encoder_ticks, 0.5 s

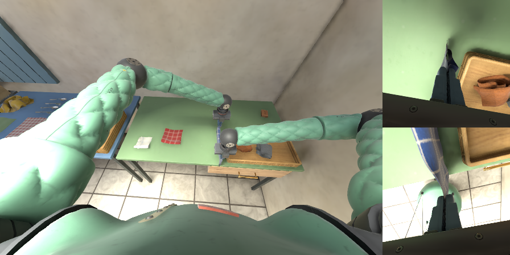R joints 69 52 -109 132 55 -76 91, 466 -191 949, -1 -4 -100, -6 -100 4, 2. L joints 84 3 -116 83 87 -61 78, 717 -207 950, 0 -3 -100, -6 -100 3, 2. Torso joints 914. Base. Head 0 52. Camera 140 -8 1665, 61 0 -79, 0 -100 0
2835,2642,805,3546,2675,1184,3078,2,3007,2085,726,2994,3035,1354,2940,2,914,0,0,2048,2049,2640

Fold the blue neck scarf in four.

2824,2542,791,3501,2675,1101,3141,0,2974,2159,739,3030,3008,1436,2908,0,914,0,0,2047,2050,2640
